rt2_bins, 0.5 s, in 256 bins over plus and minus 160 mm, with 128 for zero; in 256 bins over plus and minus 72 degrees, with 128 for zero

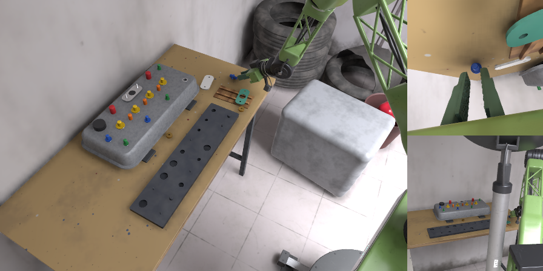R 934 -221 30, 76 11 -64, -14 99 0, 19. Camera 302 666 933, 44 -46 -77, -72 -70 0

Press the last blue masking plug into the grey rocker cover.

0 137 130 120 128 128 128 207
